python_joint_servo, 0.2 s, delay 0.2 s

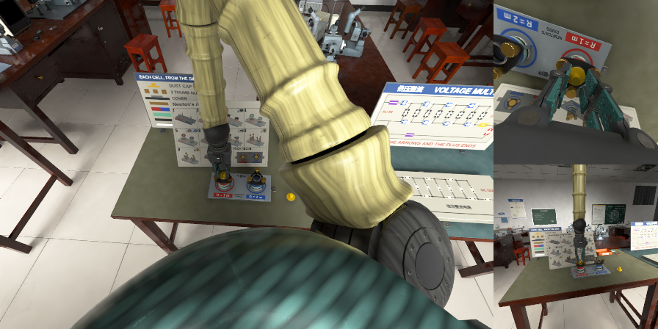R joints 125 5 -4 123 9 -2 26, 570 -283 99, 0 0 -100, 67 75 0, 26. Torso joints 808. Base. Head -38 54. Camera 109 -46 833, 47 -36 -81, -62 -79 0
arm.servo_j([2.182, 0.091, -0.074, 2.139, 0.161, -0.041, 0.451])
arm.gripper.move(0.026)
torso.move(0.808)
base.move(0.000, 0.000, 0.000)
head.move(-0.663, 0.937)

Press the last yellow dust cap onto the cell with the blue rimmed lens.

arm.servo_j([2.238, 0.168, -0.131, 2.239, 0.116, 0.011, 0.400])
arm.gripper.move(0.036)
